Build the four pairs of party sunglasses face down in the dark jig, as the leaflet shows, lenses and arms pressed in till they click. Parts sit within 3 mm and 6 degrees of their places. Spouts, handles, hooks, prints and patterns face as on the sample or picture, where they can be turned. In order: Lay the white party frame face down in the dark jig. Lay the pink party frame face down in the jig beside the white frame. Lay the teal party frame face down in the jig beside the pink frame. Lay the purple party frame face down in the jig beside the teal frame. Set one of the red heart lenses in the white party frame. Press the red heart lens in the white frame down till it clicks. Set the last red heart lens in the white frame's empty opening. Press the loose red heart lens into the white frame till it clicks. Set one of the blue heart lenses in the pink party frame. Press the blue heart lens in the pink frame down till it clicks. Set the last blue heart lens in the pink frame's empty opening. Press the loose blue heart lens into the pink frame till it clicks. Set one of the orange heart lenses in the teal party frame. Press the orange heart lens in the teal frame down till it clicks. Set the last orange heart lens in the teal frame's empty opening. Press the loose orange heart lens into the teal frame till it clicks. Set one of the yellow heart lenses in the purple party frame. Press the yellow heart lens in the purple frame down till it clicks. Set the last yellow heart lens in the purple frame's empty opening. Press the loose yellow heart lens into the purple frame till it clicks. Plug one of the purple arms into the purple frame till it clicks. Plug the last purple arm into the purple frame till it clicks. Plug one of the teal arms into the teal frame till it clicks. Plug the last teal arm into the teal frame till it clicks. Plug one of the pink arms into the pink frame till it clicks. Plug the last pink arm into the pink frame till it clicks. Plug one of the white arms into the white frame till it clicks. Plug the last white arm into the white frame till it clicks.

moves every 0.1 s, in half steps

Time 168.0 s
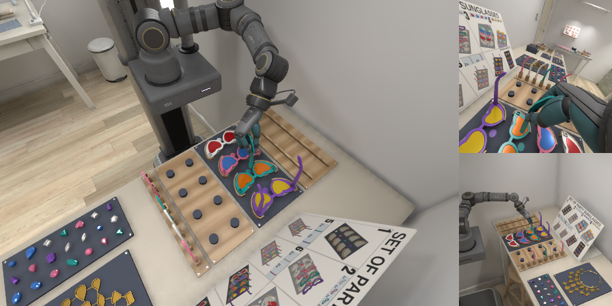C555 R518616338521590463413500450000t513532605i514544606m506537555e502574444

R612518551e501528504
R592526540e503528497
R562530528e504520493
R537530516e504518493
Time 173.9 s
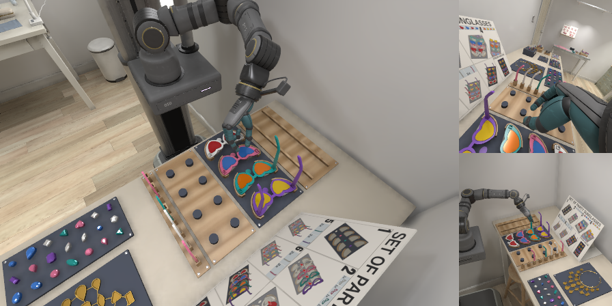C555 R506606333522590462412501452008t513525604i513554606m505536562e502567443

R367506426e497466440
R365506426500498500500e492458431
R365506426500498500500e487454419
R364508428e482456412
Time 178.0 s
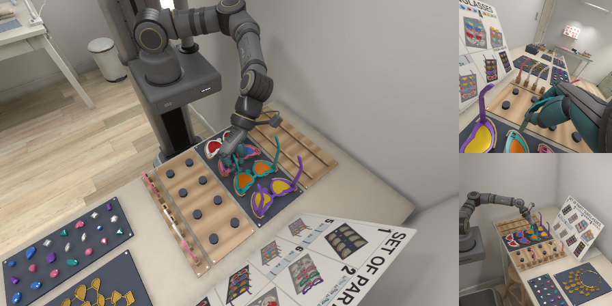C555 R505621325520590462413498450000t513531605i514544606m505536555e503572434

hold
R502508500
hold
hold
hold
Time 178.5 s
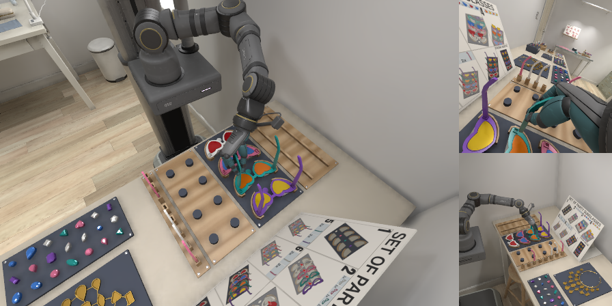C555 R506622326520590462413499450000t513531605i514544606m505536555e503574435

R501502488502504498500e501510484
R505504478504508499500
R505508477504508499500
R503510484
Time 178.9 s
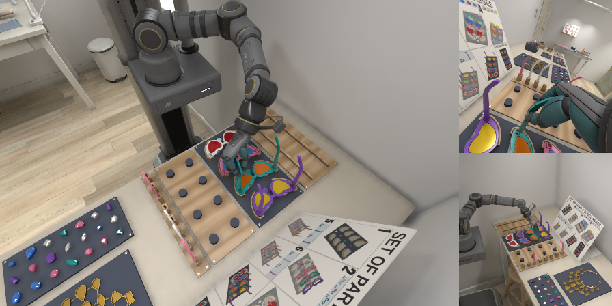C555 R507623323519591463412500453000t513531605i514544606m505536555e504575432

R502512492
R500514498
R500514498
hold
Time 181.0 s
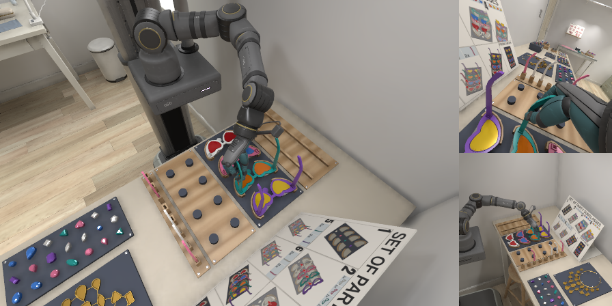C555 R507627323522591464414500449000t515532605i514543605m505537553e504576431

R500502498502510500500t500506498i501494498
Rt500499500i500501500
hold
Rt501498500i500501500
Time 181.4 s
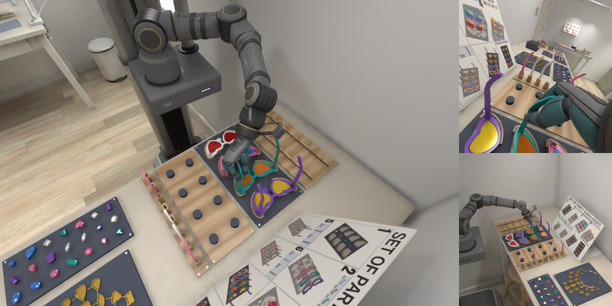C555 R507627323520591463412500452000t515531605i514545606m505537553e504577431

Rt501498500i500502500
Rt500495499i499507499m500500501
Rt499493500i499510499m500500502
Rt498495500i499508500m500499506
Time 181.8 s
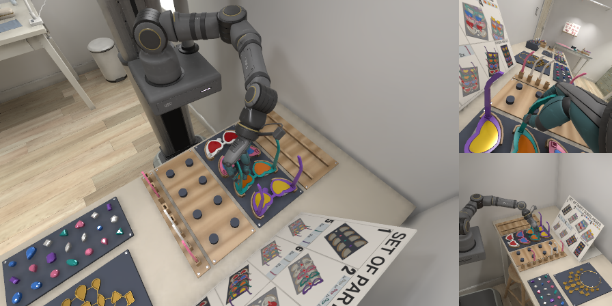C555 R507627323520591463412500452005t515526604i513550605m505537554e504577431

Rt498498500i499504500m500500504
R498496500
R495486505t499501500m500500502
R489472512500502500500m500500502
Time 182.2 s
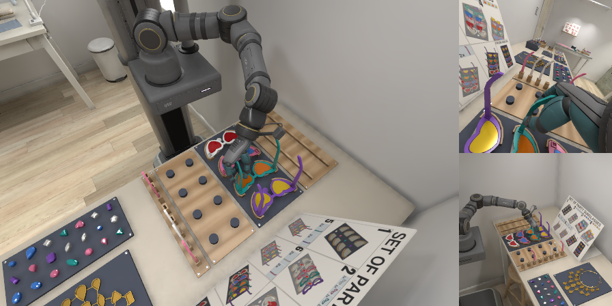C555 R507627323520591463412500452009t513524604i513554605m505537558e504576431

R484450519
R481430521m500500502
R480406518e493456521
R470394514m500500502e492454519
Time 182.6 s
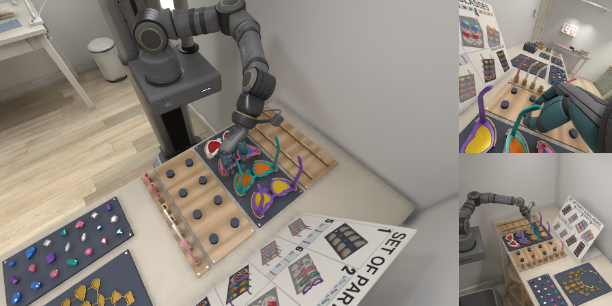C555 R505619326520591463412500453008t513525605i513554605m506537560e503571435

R438412505500498498500
R400444499
R371476493
R357496490500498500500
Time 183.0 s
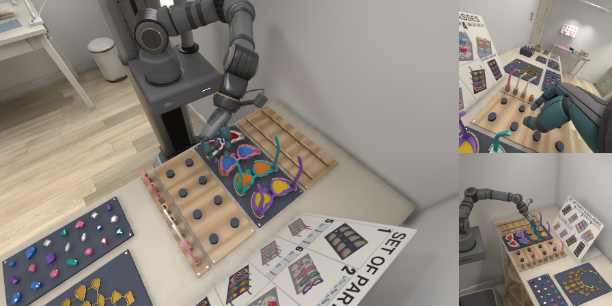C555 R492606326521591463412501452008t513525605i513554605m506537562e501563436

R353506489498498500500
R351510488498498500500e478442469
R351510488498498500500
R351512488
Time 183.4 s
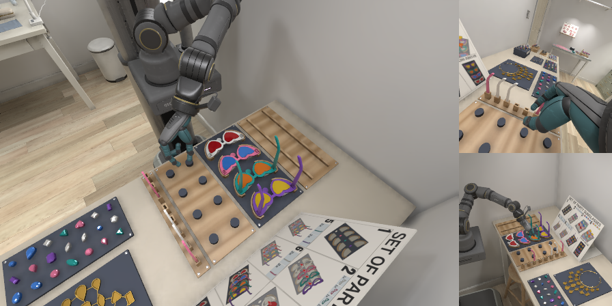C555 R469607324522590463413501451008t513525605i513554605m506537562e498553432

R353518487498498502500
R362530487
R401564487
R444594484500498500500
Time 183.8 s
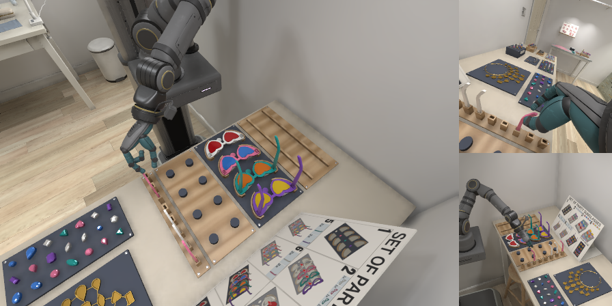C555 R450610322522590463413501450008t513525605i513554605m506537562e488540421

R483602482
R505590478
R511566480
R512546484
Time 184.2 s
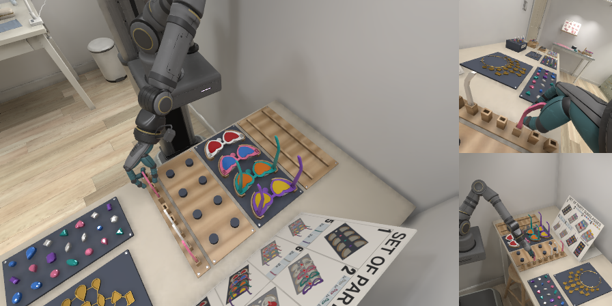C555 R446626319522590463414501449008t513525605i513554605m506537562e482538409

hold
R505512495
hold
hold
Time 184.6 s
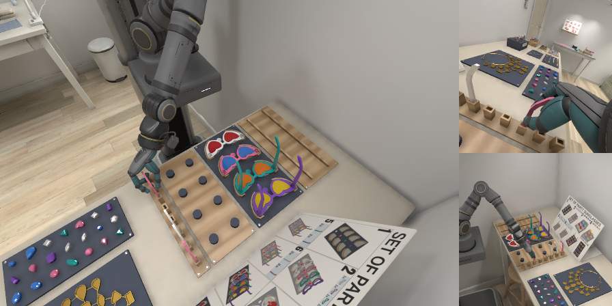C555 R447629318522590463414501449008t513525605i513554605m506537562e482539407

hold
Rt500503500i500498500
Rt500505500i501496500
Rt500505500
Rt500505500i501496500
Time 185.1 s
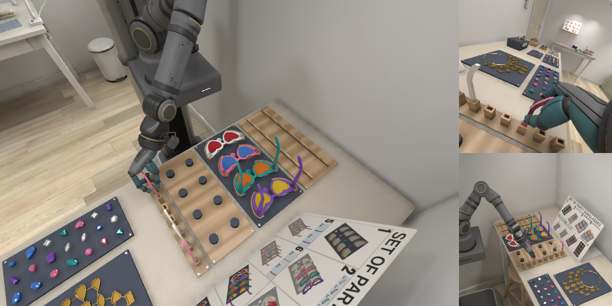C555 R447629318523590463414501449002t513529605i514551605m506537562e482539407

Rt500505500i500496500
Rt500505500i500496500
Rt500505500i500496500
Rt499502500
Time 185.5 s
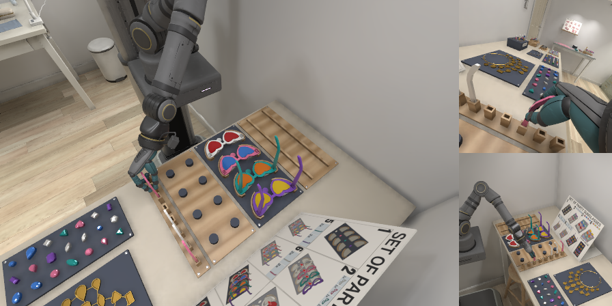C555 R447629318523590463414501449000t513533605i513548606m506537562e482539407

Rt500504498i501496498
Rt500506497i501494497m500500497
R498498498t501506497i501495498
R498486498t501507498i501494499
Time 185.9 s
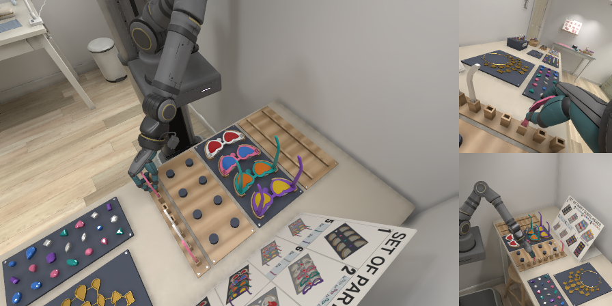C555 R447629317523590463414501449000t513534604i514547605m506537559e482539407

R498468498m500500497
R500440500i501493498
R509418506m500500497
R538420523
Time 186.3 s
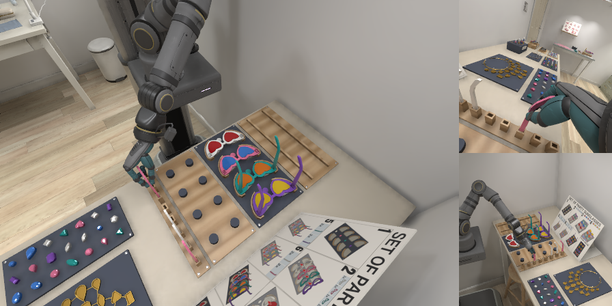C555 R448620318523590463414501449000t513534605i514546605m506537556e486540412

R573436542e566550604
R600464558e566566619
R614484568
R620496569
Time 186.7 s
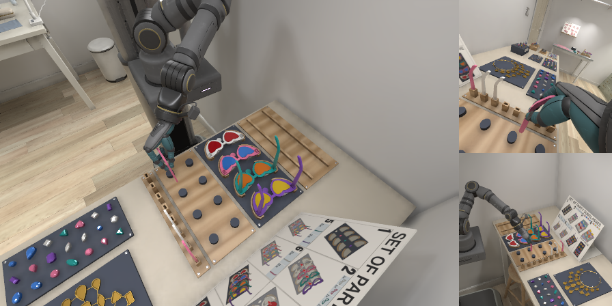C555 R463614327523590463414501449000t513534605i514546605m506537556e495549429

R620502571
R622504571
R622506571502500500500
R622506571
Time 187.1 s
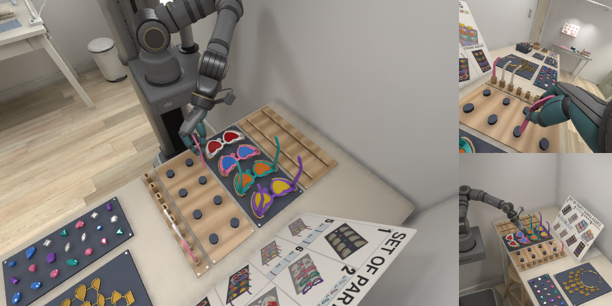C555 R483615339522590463414501449000t513534605i514546605m506537556e499560447

R620506571
R620506571
R622506571e487552559
R622508571
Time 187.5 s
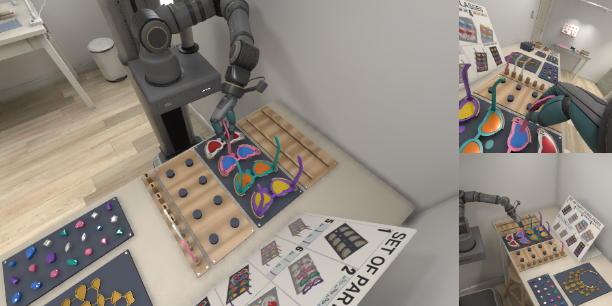C555 R502616351522590463414500449000t513534605i514546605m506537556e497568459

R618510570
R603518561
R585524551
R558530533
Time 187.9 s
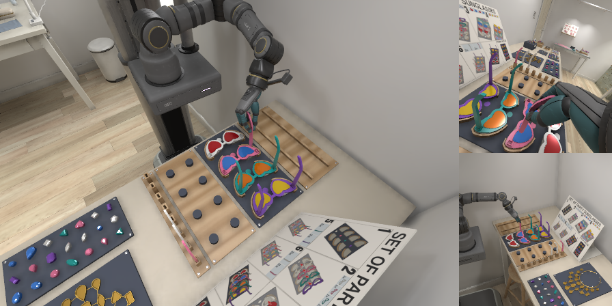C555 R518619361522590463414500449000t513534605i514546605m506537556e495574464

R535530520
R517522508
hold
hold
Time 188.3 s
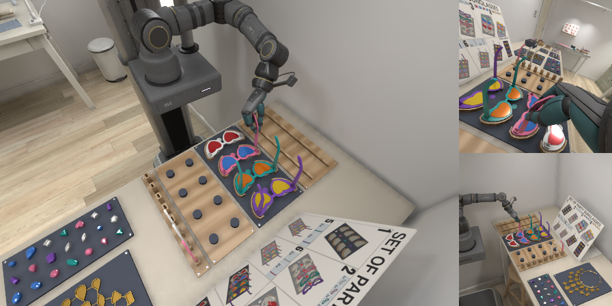C555 R521622363522590463414501449000t513534605i514546605m506537556e495576464

hold
hold
R504502489499502504500
R510504482496504507500
R510508482
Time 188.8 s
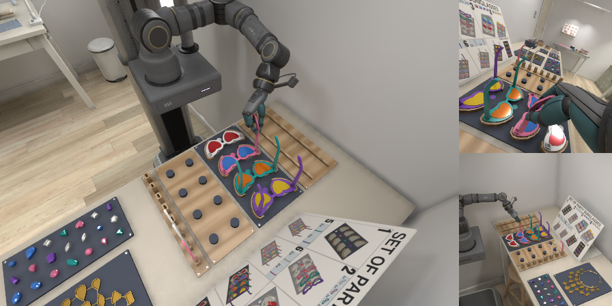C555 R522622362521590463414500450000t513534605i514546605m506537556e496577463

R507512487
R501514494
R501514496
R500512498
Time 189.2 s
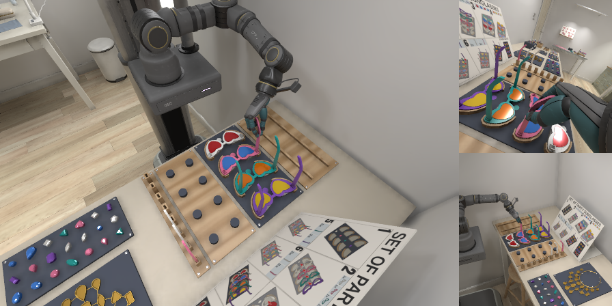C555 R523624360519590462413497451000t513534605i514546605m506537556e497579461

R500510498
hold
hold
hold
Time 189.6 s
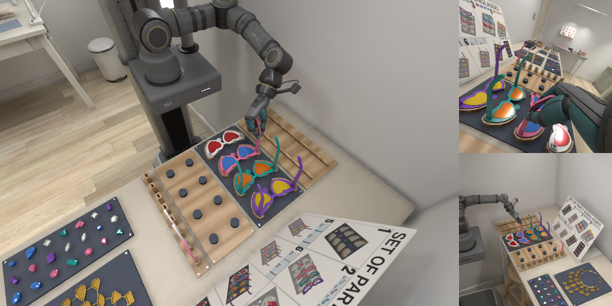C555 R523625360519590461413497451000t513534605i514546605m506537556e497580461

R498506498502498500500t502513496i502489496
R498508498502494500500t503520492i503482492m500500499
R498514498500492500500t503523489i504479489m500501498
R498518500500492500500i504478488
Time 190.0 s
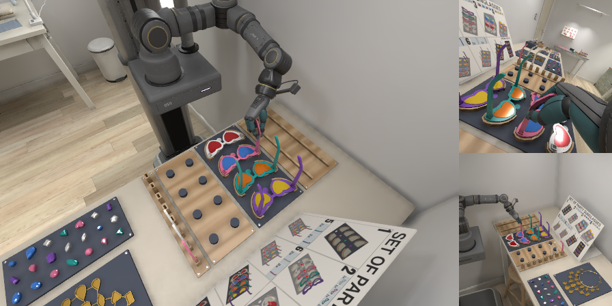C555 R523626360519590462414497449000t514535604i515546605m506537555e497579461

R498522500500492500500m500501498
R498524498i504478489
R498524498
hold
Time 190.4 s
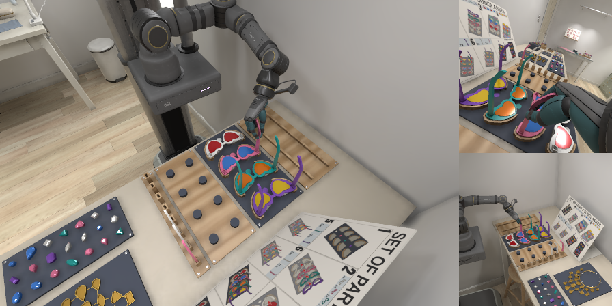C555 R523627360521590462416497446000t514535604i514546605m506538553e496580462

R499522496
R499522496504500501500
hold
R499520496
R499518496
R499510496502506500500
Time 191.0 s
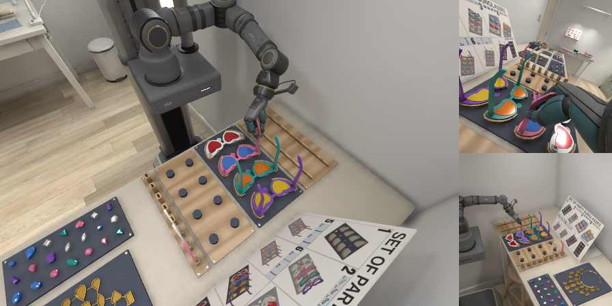C555 R523627360521590462416497446000t515535604i514546605m506538553e496579462

R499504496502510500500t500517493i503483493
R499502496t500506498i501494498
Rt500499500i500501500e503510495
Rt501499500
